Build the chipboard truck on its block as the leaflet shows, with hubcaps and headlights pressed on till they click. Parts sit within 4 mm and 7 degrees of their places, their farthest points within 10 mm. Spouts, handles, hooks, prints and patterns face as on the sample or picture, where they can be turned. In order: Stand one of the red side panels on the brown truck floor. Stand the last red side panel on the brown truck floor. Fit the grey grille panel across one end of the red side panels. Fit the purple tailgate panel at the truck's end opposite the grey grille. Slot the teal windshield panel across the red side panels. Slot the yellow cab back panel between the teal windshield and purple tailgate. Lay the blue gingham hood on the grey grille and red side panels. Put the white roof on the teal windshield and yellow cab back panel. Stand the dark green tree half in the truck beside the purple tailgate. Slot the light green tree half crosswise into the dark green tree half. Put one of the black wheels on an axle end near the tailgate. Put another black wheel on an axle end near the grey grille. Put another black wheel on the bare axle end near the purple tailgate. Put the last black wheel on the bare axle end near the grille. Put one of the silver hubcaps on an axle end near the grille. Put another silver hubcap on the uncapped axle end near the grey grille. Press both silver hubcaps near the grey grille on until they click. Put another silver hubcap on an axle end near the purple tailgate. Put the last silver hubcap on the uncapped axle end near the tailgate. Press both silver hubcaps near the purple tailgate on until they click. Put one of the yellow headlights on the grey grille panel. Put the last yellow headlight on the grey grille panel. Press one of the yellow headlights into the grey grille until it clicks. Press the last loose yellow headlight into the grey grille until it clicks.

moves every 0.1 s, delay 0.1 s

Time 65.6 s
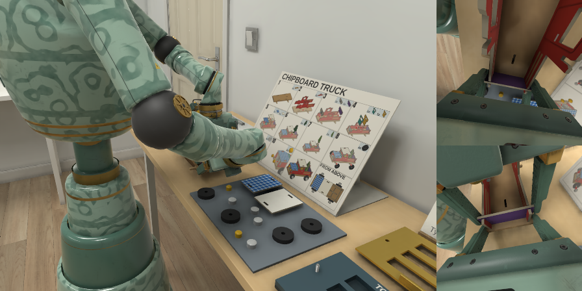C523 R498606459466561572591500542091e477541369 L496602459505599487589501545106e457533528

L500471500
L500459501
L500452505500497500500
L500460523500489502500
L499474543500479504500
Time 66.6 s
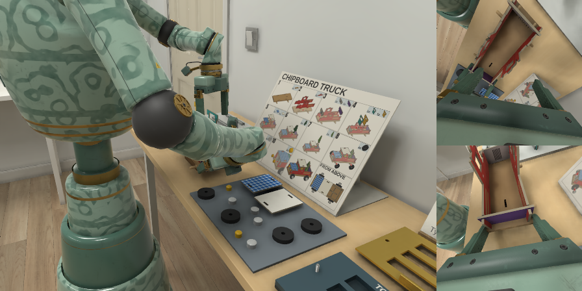C523 R498606459466561571591500542091e477541368 L495579488505599490556505583106e454521555

L497501564501468504500e470491533
L497501564502468503500
L497501564502468503500
L498501564502468502500
L498501563503469502500
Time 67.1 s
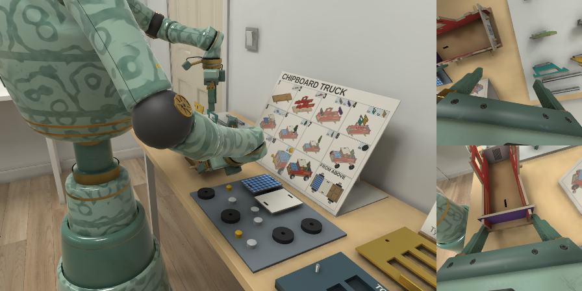C523 R498606459466561571591500542091e477541368 L495580522502600494499506600109e438515572

L497505555503473502500
L498510545502478501500
L498516527501487501500
L499519509501495500500
L500515500
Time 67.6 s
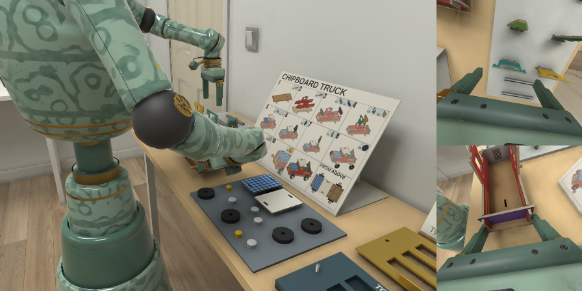C523 R498606459466561571591500542091e477541368 L494584549500600498455502590109e429511579

L500508499
hold
hold
hold
hold
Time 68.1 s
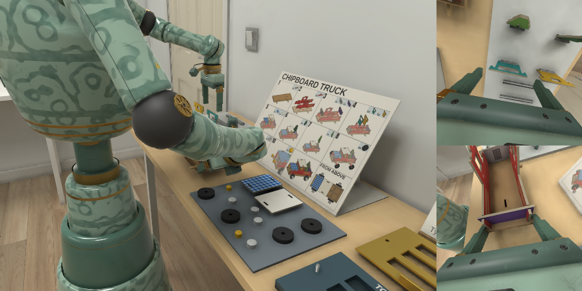C523 R498606459466561571591500543091e477541368 L494589549501600499455501589109e430514577

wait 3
L500507499
L501513498
L500516498
L500515499
L499514499
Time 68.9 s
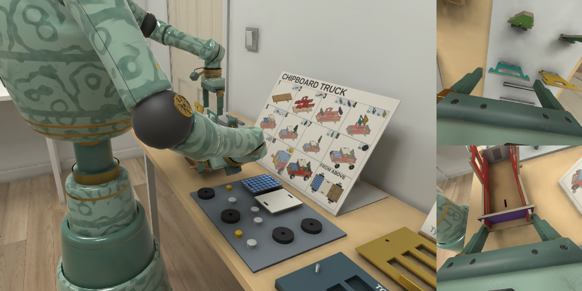C523 R498606459466561571591500542091e477541368 L495593548501600499455501589109e430516576

L499510499
L499506500
hold
hold
L500499500500500500460
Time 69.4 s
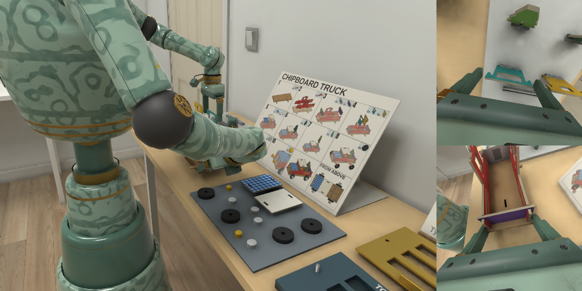C523 R498606459466561571591500543091e477541368 L494598548501600499455501589109e430518574

L500499500500500500460
L500499500500500500460
L500500500500500500490
L500500500500500500490
L499499499500500500490
hold
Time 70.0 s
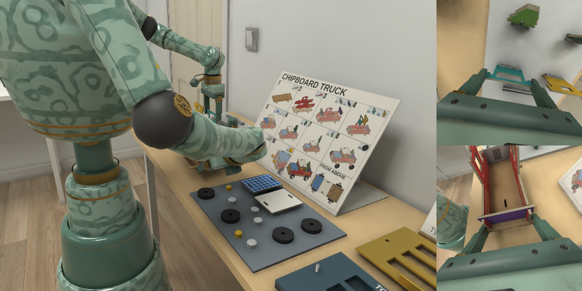C523 R498606459466561571591500543091e477541368 L495598548501600499455501589091e431518574

L500500500
hold
hold
hold
L500492500
L499483499
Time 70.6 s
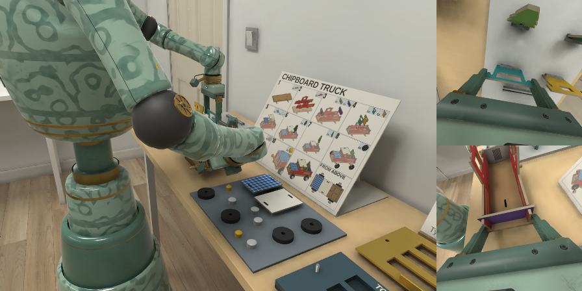C523 R498606459466561571591500543091e477541368 L495598548501600499455501589091e431518574

L499474498500502500500
L499469493500506500500
L496470476500517501500
L493474460501528501500
L491477451501534501500
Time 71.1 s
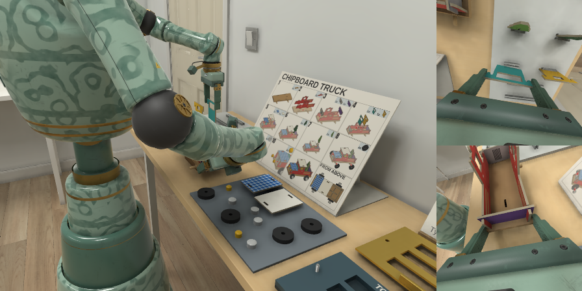C523 R498606459466561571591500543091e477541368 L494585543501600499466501594091e431513577

L491478449501536502500
L490479449500536502500
L491479450500536502500
L491478449500537502500
L491478449501536502500
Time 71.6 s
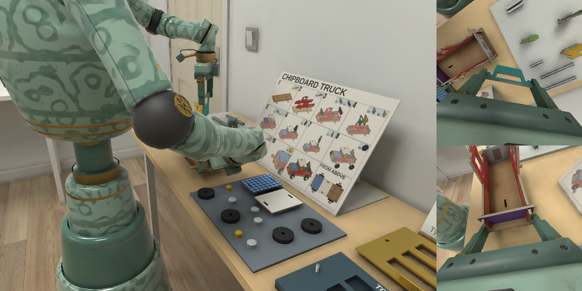C523 R498606459466561571591500543091e477541368 L488573517499600501531500595091e442512572

L491479449501536502500
L491480450500535502500
L492486456500531502500
L493495464500526502500e519505473
L495507479499515501500
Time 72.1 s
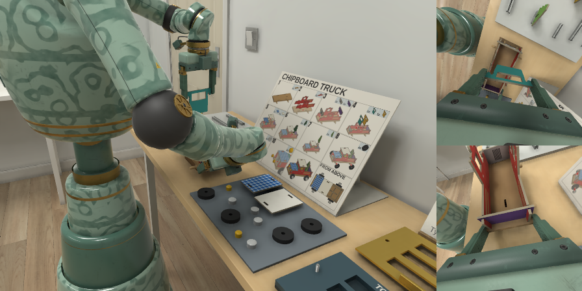C523 R498606459466561571591500543091e477541368 L483563491497600504582500557091e460510557

L497516493499505500500
L499515500
L500509501
hold
hold
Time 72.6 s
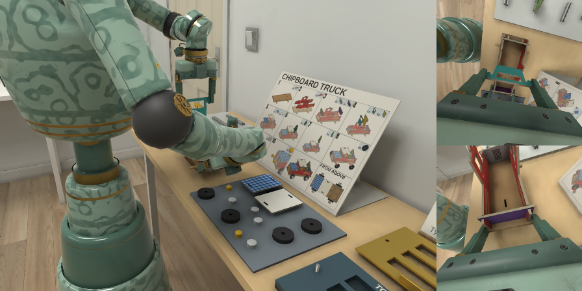C523 R498606459466561571591500543091e477541368 L482568485497600503590501545091e460515552

hold
hold
hold
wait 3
L501499501501500498500
L501499501502500497500
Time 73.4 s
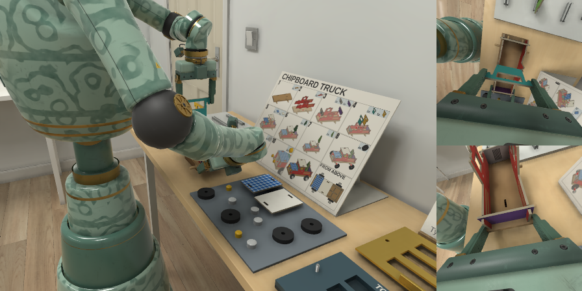C523 R498606459466561571591500543091e477541368 L482568485497600503589501545091e459515552

L501499501502500497500
L501501500
L500503500
L499505500
L499505501
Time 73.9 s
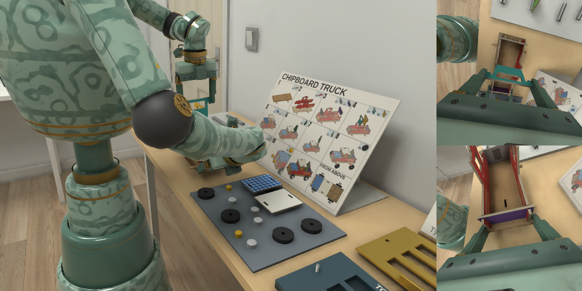C523 R498606459466561571591500543091e477541368 L483569486501600505589497545091e460515552

L499505500
L499505500
L499505500
L499505500
L499504500
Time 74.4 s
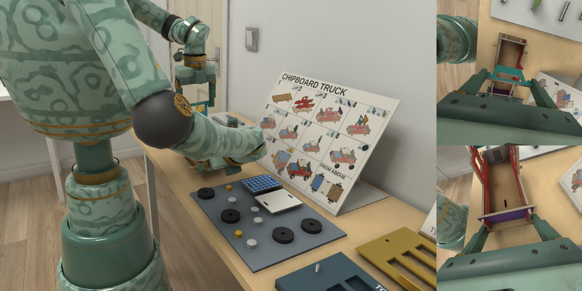C523 R498606458466562571591500542092e477541368 L482572486501600506589497545091e459517552

L498502499
hold
L500502499497500503500
L501503500496500505500
L502503500497500505500
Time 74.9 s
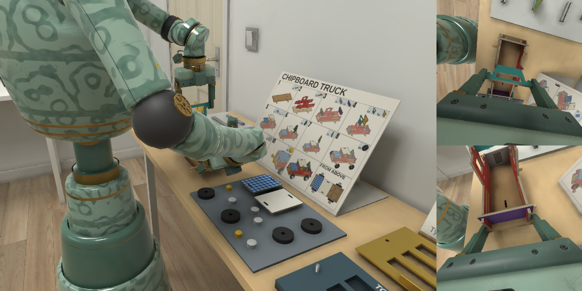C523 R498606458466562571591500542091e477541368 L482573486499600505589498545091e458518552

L501504500498500503500
L500504500
L500504500
L500504500499501501500
R500500500500500500500 L500500500500500500500
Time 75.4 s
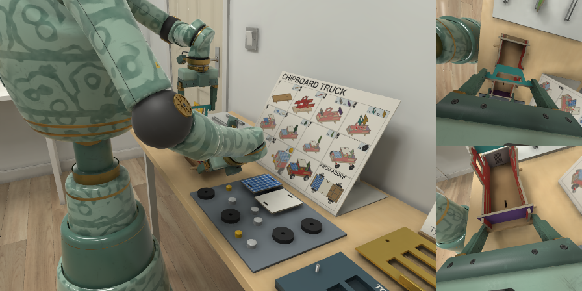C523 R498606458466561571591501542091e477541368 L483574486495600503589503545091e457518552

L499500500
hold
hold
L499500500500500501500
hold
hold
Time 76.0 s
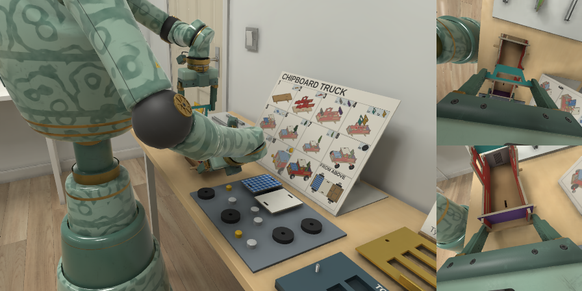C523 R498606458466561571591500542091e477541368 L483574486495600503589503545091e457518552

L499505499
L498511499500501500500
L497518500
L497524501
L498523501499501501500
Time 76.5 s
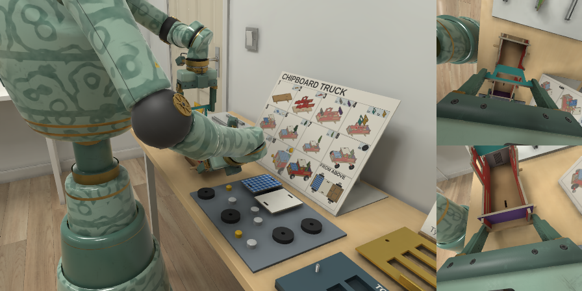C523 R498606458466561571591500542091e477541368 L482576486496600503589502545092e457520552

L497518500
L497515500501500499500
L498512500
L499509500
L498509500500500499500
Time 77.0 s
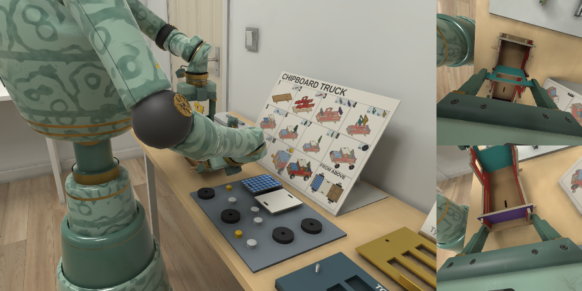C523 R498606458466561572591500542091e477541368 L482585486496600503590502544091e453525551

L498509500
L498508500
L499508500
L499510501500500501500
L499510500
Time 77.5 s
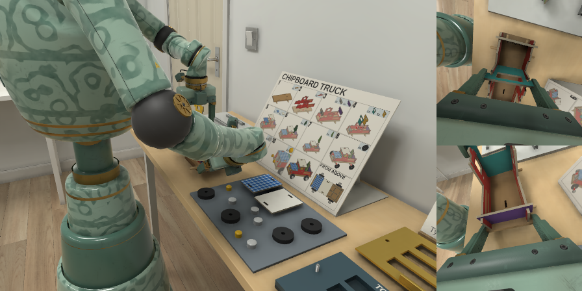C523 R498606458466561572591500542091e477541368 L482587486497600503590501544091e452526550

hold
L497508500500500500500
hold
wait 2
L496506499499501499500
L496505499498502499500
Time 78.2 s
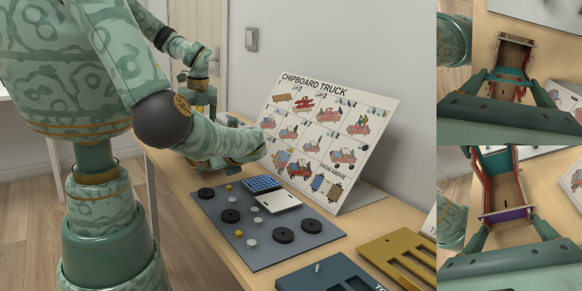C523 R498606458466561571591500542091e477541368 L482588487496600502590502544091e452526550

L496504500498502499500
L496503500498502499500
L496502500498502500500
L496502500498502500500
L495502499
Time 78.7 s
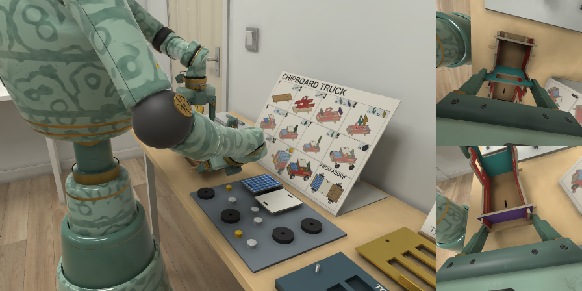C523 R498606458466561571590500543091e477541368 L482588487500600499591501542091e450527552

L496503499
L497504499
L499505500
L500505501
L501506501
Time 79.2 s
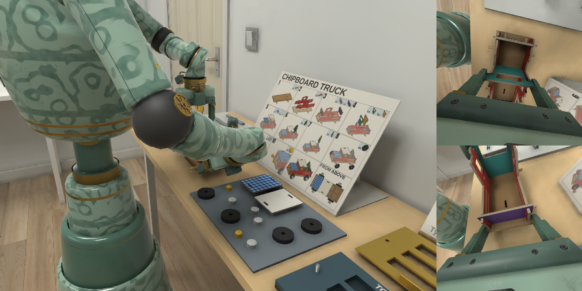C523 R498606458466561571590500543091e477541368 L482589487500600499591500541091e449527552

L500504500
L499504500
L498504499
L498505499
L498505499
